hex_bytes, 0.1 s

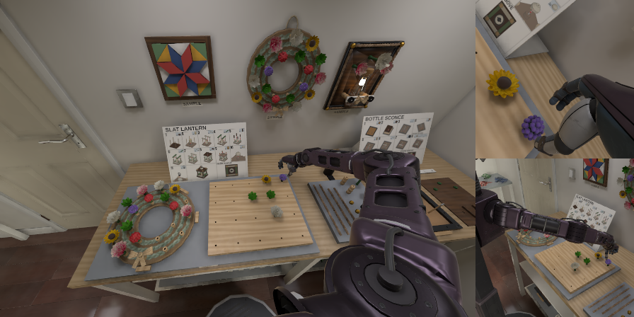R 231 597 527, 0 100 0, -44 0 90, 47, tips 12 9 104, 20 69 105, 5 69 105, -8 34 55, -18 32 50. Base. Head -26 44. Camera 709, 0 70 72, 100 0 0

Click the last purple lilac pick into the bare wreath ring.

8008008008008008006C3800800800800800800800800800800800800800800800800800800800800
